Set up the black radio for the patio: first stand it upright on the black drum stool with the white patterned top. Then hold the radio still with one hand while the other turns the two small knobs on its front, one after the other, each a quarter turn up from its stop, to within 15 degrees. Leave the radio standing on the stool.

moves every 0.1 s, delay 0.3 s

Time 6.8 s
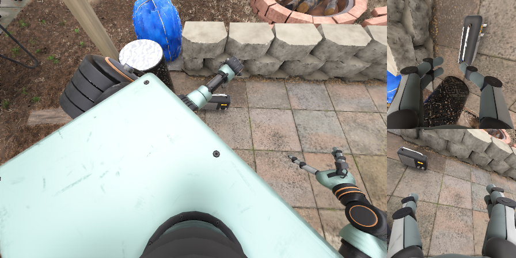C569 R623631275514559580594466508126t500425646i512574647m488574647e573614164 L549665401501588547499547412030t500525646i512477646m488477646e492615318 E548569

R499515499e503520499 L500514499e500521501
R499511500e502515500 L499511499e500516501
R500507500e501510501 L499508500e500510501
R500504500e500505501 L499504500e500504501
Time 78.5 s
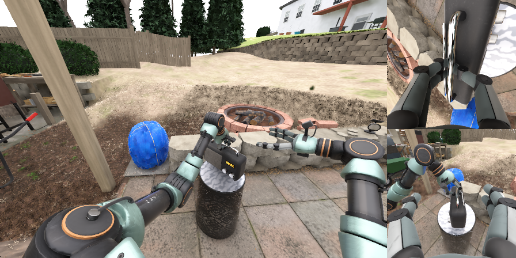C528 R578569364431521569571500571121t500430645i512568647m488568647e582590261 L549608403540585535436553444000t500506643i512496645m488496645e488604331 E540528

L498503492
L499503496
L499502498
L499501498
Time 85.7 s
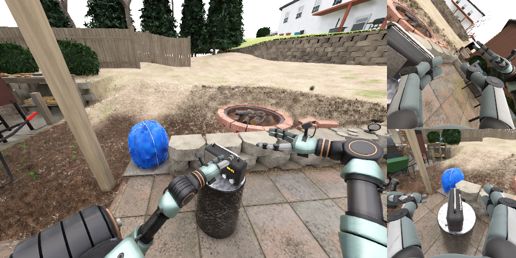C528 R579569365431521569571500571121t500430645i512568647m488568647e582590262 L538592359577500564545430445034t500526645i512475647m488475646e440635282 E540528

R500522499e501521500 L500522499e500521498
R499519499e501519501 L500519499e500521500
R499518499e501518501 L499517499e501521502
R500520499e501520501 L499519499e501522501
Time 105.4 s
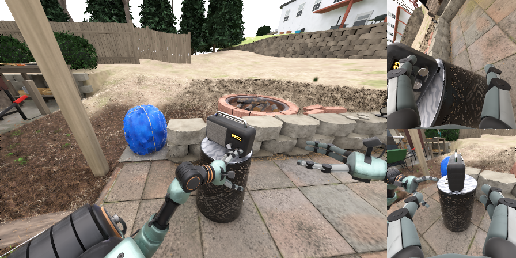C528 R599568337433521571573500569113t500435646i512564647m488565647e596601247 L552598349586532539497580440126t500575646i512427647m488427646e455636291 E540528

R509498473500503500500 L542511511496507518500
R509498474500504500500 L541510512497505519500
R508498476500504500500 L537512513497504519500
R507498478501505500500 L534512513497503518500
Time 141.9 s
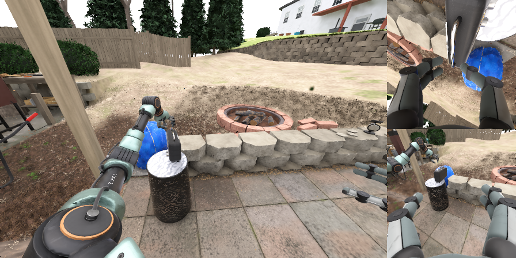C528 R610567311445521581583500556113t500435646i512564647m488565647e608611218 L462596445521583552410538477032t500526645i512476646m488476646e437582344 E540528

L505522513
L504516509
L502510506
L502508504
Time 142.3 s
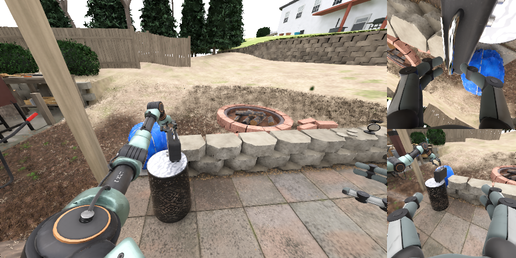C528 R610567310445521581583500556113t500435646i512564647m488565647e608611218 L463607452520585549410536475033t500526645i512476646m488476646e446581347 E540528

L502505502
L501503501
L501502501
L501501501
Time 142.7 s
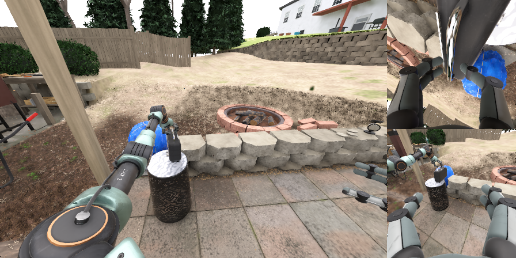C528 R610567310445521581583500556113t500435646i512564647m488565647e608611218 L465613455520585549410536475033t500526645i512476646m488476646e450578348 E540528

hold
hold
hold
hold
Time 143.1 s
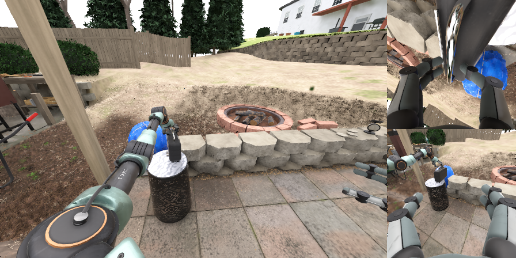C528 R610567310445521581583500556113t500435646i512564647m488565647e608611218 L465615457520584550410536475032t500525645i512476646m488476646e452577349 E540528

hold
Lt500501501
L499498498t500496500i500504500m500504500
L499497497
Lt500496500
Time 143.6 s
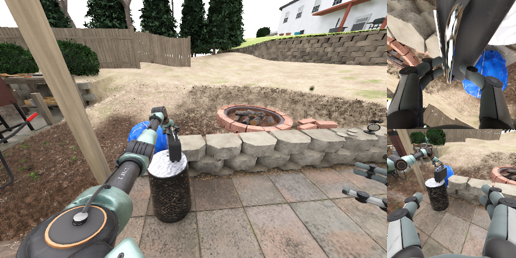C528 R610567311445521581583500556113t500435646i512564647m488565647e608611218 L465615457520584550410536475031t500524645i512476646m488476646e452577349 E540528

Lt500496500i500504500m500504500
Lt500496500i500504500m500504500
Lt500496500i500504500m500504500
Lt500496500i500504500m500504500
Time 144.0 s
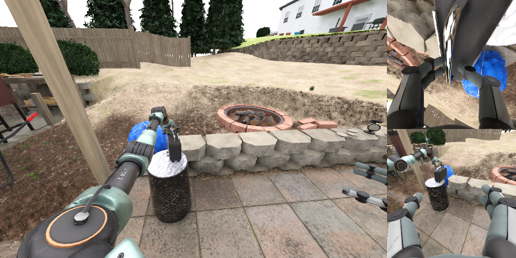C528 R610567310445521581583500556113t500435646i512564647m488565647e608611218 L465615456520585549410536475024t500520645i512479646m488479646e451578348 E540528

Lt500496500i500504500m500499500
Lt500496500i500504500m500499500
Lt500496500i500504500
Lt500496500i500504500
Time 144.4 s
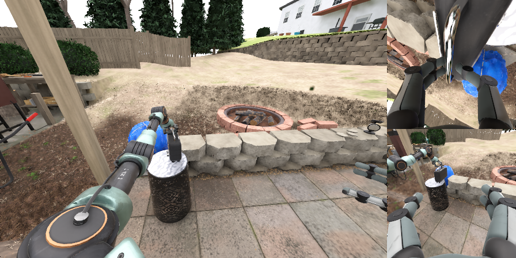C528 R610567310445521581583500556113t500435646i512564647m488565647e608611218 L465614456520584550410536475015t500516645i512484646m488482647e451578348 E540528

Lt500496500i500504500
Lt500496500i500505500
Lt500496500i500499500
Lt500496500i500499500
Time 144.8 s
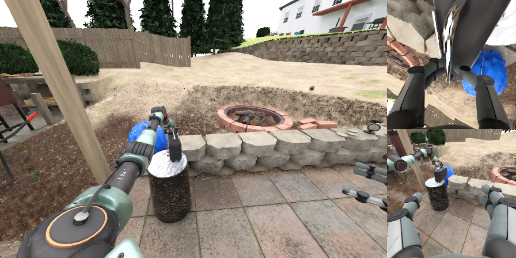C528 R610567310445521581583500556113t500435646i512564647m488565647e608611218 L465614456520585550410536475010t500511645i512487646m488480647e451578348 E540528

Lt500496498i500505498m500505499
Lt500492495i500510496m500509497
Lt500489493i500514495m500513496
Lt500488493i500511495
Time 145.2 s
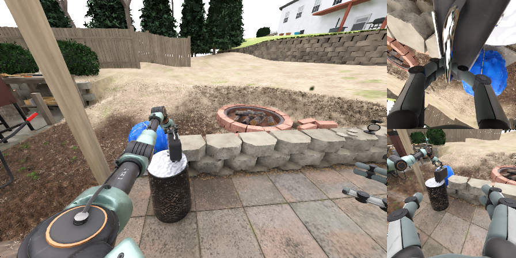C528 R610567310445521581583500556113t500435646i512564647m488565647e608611218 L465614456520585550410536475006t500507645i512487647m488480647e451578348 E540528

Li500510496
Lt500487493m500511496
hold
Lm500512496
Lt500486493
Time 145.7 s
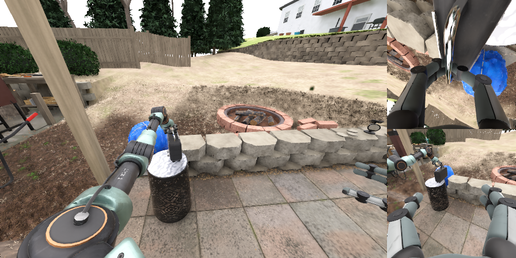C528 R610567310445521581583500556113t500435646i512564647m488565647e608611218 L465615456520585550410536475001t500506644i512493645m488483646e451578348 E540528

L500496498
L499494498i500510496m500513496
L499491498501500500500t500485492
L499488497503500500500t500484491i500511495m500514495
L500485497503500500500t500482489i500512494m500514494
L500483495503500501500
L500483495503500501500
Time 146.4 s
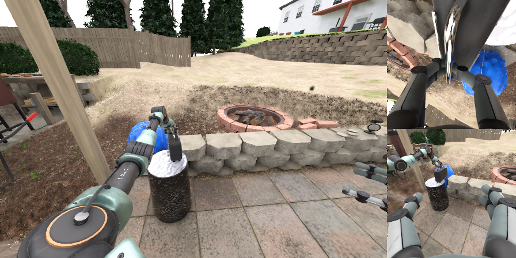C528 R610567310445521581583500556113t500435646i512564647m488565647e608611218 L465614456520585550410536475001t500506644i512493646m488484646e451578348 E540528

L498483493503500500500
L498486494
L499489494501500500500
hold
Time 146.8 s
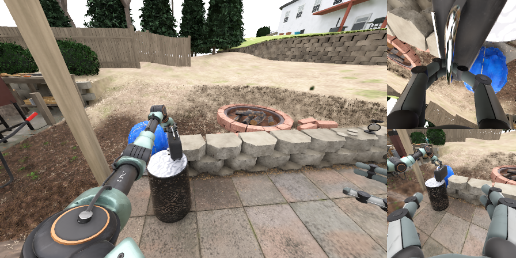C528 R610567310445521581583500556113t500435646i512564647m488565647e608611218 L465611455519583553409535477001t500507644i512493646m488485646e448581347 E540528

hold
hold
hold
hold
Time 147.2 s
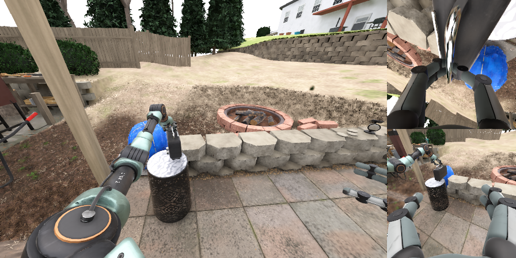C528 R610567310445521581583500556113t500435646i512564647m488565647e608611218 L465608454519582554410536477000t500507644i512493645m488484646e446583346 E540528

L500493497i500510496
hold
L499493497
hold
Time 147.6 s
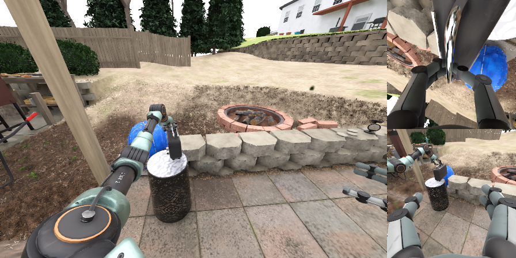C528 R610567310445521581583500556113t500435646i512564647m488565647e608611218 L465608454519582554410536477000t500507644i512493645m488484646e446583346 E540528

hold
L500493496501499500500
L499492494501497500500
L497491490500494500500
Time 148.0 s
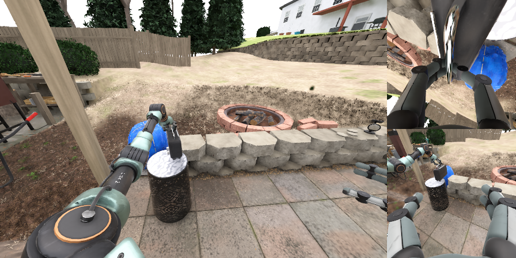C528 R610567310445521581583500556113t500435646i512564647m488565647e608611218 L464608454519582554410536477001t500507644i512493646m488484646e446583346 E540528

L495492486500491500500
L493492482500488500500
L491493478501486500500
L491493475501484500500
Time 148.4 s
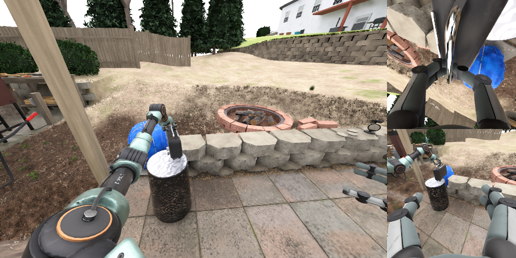C528 R610567310445521581583500556113t500435646i512564647m488565647e608611218 L464607452516582555411536473001t500507644i512493646m488484646e444584345 E540528

L491494474500482500500
L492493475500482499500
L491494475501482500500
L490495475501482500500
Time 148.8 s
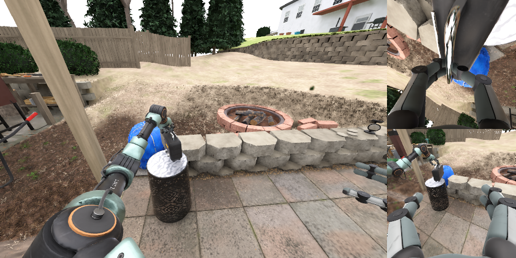C528 R610567310445521581583500556113t500435646i512564647m488565647e608611218 L460606444505582558418536456001t500507644i512493646m488484646e436589340 E540528

L491495476500483500500
L492496478500484500500
L493497480500486500500
L494498483500488500500
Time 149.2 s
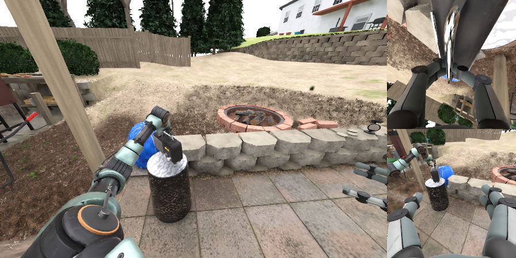C528 R610567310445521581583500556113t500435646i512564647m488565647e608611218 L456606435490581557432536437001t500507644i512493646m488484646e429591337 E540528

L496499487501491500500
L497500490501494500500
L498500493500496500500
L499501495
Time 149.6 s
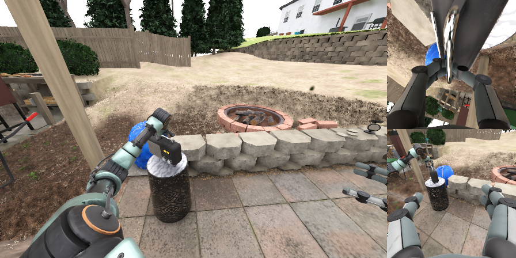C528 R610567310445521581583500556113t500435646i512564647m488565647e608611218 L453607427478581554446536424001t500507644i512493646m488484646e426592335 E540528

L500501497
L501501497
L501500497
L501499498
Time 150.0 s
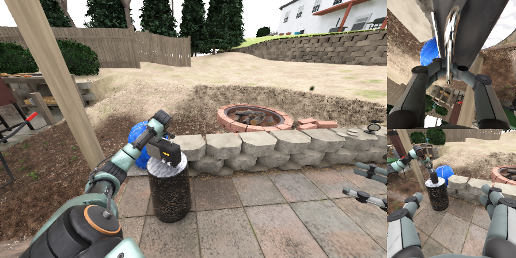C528 R610567310445521581583500556113t500435646i512564647m488565647e608611218 L452609425475581553451536420001t500507644i512493646m488484646e425593334 E540528

L500498498
L500498498
hold
hold
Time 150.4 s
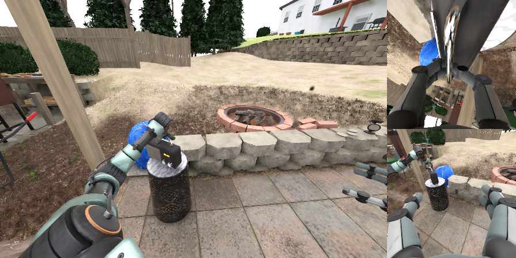C528 R610567310445521581583500556113t500435646i512564647m488565647e608611218 L452612425475581552451536420001t500507644i512493646m488484646e425594333 E540528

hold
hold
L500497498
L500499498
L500501497
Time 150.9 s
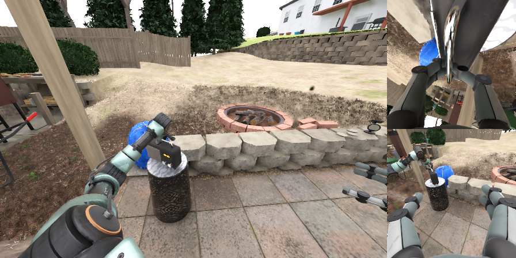C528 R610567310445521581583500556113t500435646i512564647m488565647e608611218 L452612425475581552451536420001t500507644i512493646m488484646e425594333 E540528

L500494498
hold
hold
hold
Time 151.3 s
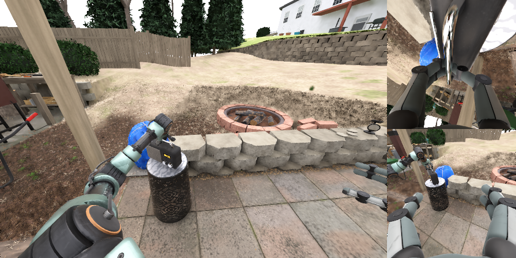C528 R610567310445521581583500556113t500435646i512564647m488565647e608611218 L452613425475581553451536421000t500506644i512493646m488484645e424594333 E540528

hold
hold
L500496497
L500497497
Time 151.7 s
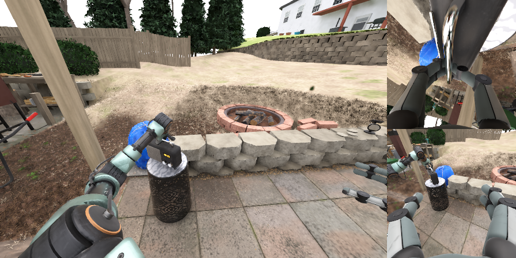C528 R610567310445521581583500556113t500435646i512564647m488565647e608611218 L452612425475581552451536420000t500506644i512494646m488484645e425594333 E540528

L500497498
hold
hold
L499497498
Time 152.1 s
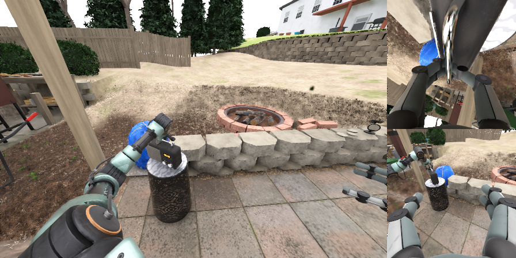C528 R610567310445521581583500556113t500435646i512564647m488565647e608611218 L452613425475581553451536421000t500506644i512494646m488484645e424594333 E540528

hold
hold
L500495498
hold
hold
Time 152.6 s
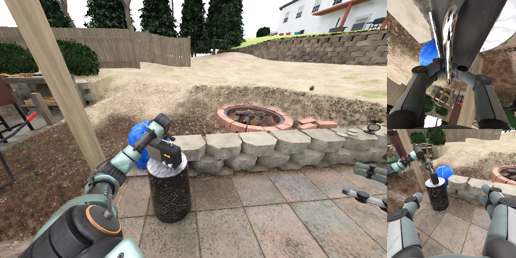C528 R610567310445521581583500556113t500435646i512564647m488565647e608611218 L452613425475581553451536421000t500506644i512494646m488484645e424594333 E540528

L500496498
L500495498
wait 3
L500498498t500488494i500508497m500510497
L500500499t500496498i500502499m500503499
L499500500t500501500i500499500m500499500
L498500500t500502500i500498500m500498500
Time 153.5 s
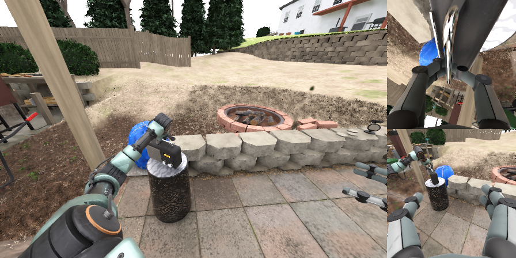C528 R610567310445521581583500556113t500435646i512564647m488565647e608611218 L452612425475581552451536421000t500506644i512494646m488484645e425594333 E540528

Lt500503500i500497500m500497500
L499499498t500505500i500495500m500496500
Lt500516500i500484499m500487500
Lt500514501i500483499m500485500
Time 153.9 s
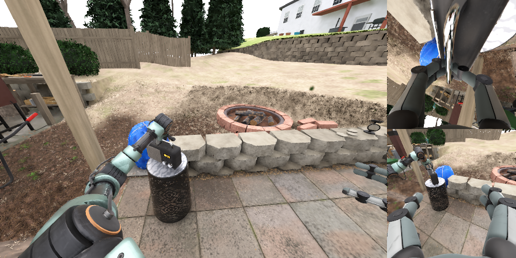C528 R610568310445521581583500556113t500435646i512564647m488565647e608611218 L452613426475581553451537421004t500508644i512491646m488482646e425594333 E540528

Lt500511501i500484499m500489500
Lt500505501i500491500m500498501
L500499499i500500501m500504501
Li500504500m500507500
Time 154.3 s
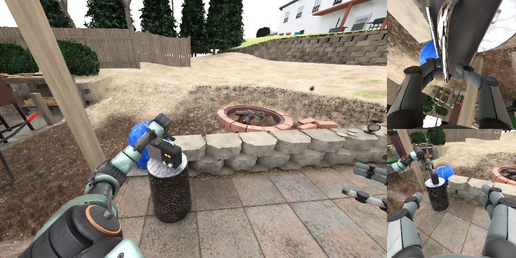C528 R610568311445521581583500556113t500435646i512564647m488565647e608611218 L452613426475581553451536421027t500520645i512479646m488472646e425594333 E540528

Li500505500m500507500
L501498499
Lm500503500
L501497498
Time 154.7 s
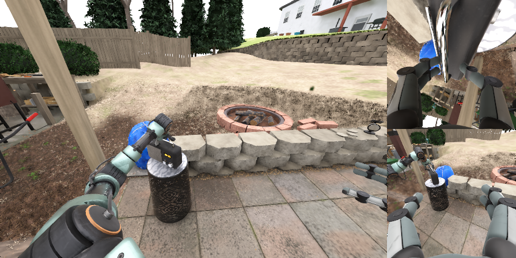C528 R610567311445521581583500556113t500435646i512564647m488565647e608611218 L452613426475581553451536421035t500524645i512473646m488471647e425594333 E540528

hold
L500497498
hold
hold
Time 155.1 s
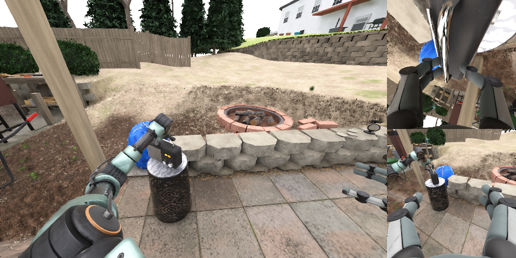C528 R610567311445521581583500556113t500435646i512564647m488565647e608611218 L452613426475581553451536421032t500524645i512476646m488475647e425595334 E540528

hold
hold
hold
L499500500
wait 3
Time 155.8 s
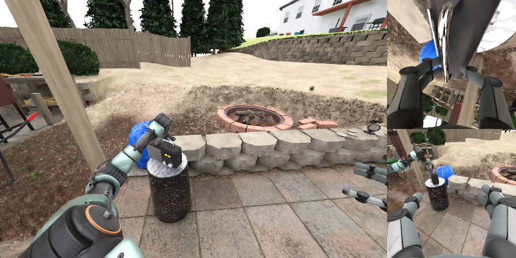C528 R610567311445521581583500556113t500435646i512564647m488565647e608611218 L452612425475581553451536421032t500524645i512476646m488476647e425595334 E540528

L501497500
L503495501m500501500
L505492501
L505488498
L506484494
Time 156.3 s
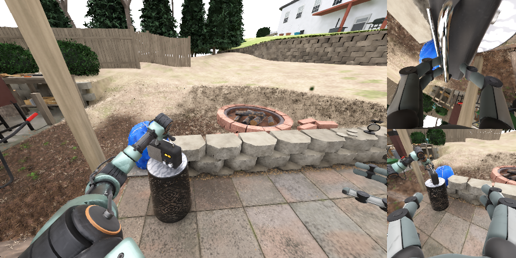C528 R610567311445521581583500556113t500435646i512564647m488565647e608611218 L452613426475581553451536421031t500524645i512476646m488476647e425595334 E540528

L506481490
L507478486
L508475486
L513471496501497497500
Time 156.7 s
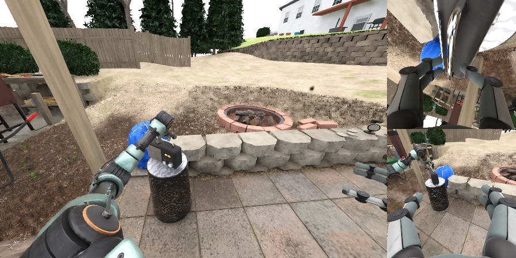C528 R610567311445521581583500556113t500435646i512564647m488565647e608611218 L454609425475581553451536421031t500524645i512476646m488476647e428595335 E540528

L521470508501494495500
L530474518502491493500
L538481522502490492500
L543491522503490492500
